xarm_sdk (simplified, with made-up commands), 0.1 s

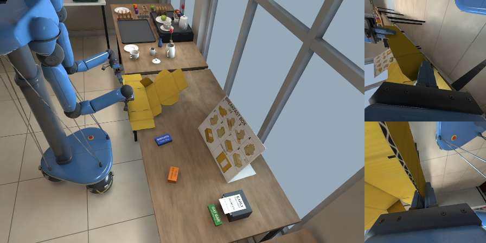R 402 -49 832, -2 56 -83, -100 0 2, 7. L 398 187 812, 24 -79 -57, 0 59 -81, 0. Base. Camera 330 -1303 1971, 25 63 -73, 96 -28 9
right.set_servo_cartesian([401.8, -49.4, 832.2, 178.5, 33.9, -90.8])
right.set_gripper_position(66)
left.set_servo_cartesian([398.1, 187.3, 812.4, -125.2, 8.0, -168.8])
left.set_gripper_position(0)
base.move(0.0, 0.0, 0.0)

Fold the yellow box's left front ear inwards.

right.set_servo_cartesian([402.1, -48.7, 831.5, 177.9, 33.9, -91.0])
right.set_gripper_position(0)
left.set_servo_cartesian([430.4, 179.3, 812.1, -125.2, 6.9, -170.3])
base.move(0.0, 0.1, 0.0)
